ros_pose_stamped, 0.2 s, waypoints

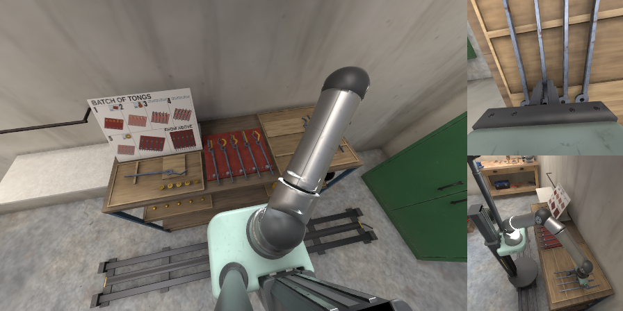R 472 -458 38, -1 0 -100, 6 100 0, 9. Base. Camera 0 137 685, 52 -10 -85, -19 -98 0
pose: {position: {x: 0.4719, y: -0.4582, z: 0.0375}, orientation: {x: -0.030, y: -1.000, z: 0.000, w: 0.003}}
gripper: {position: 0.0089}
base: {forward: 0.0000, left: 0.0000, turn_left: 0.000}

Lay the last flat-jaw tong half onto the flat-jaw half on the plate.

pose: {position: {x: 0.4717, y: -0.4588, z: 0.0375}, orientation: {x: -0.030, y: -1.000, z: 0.000, w: 0.003}}
gripper: {position: 0.0001}
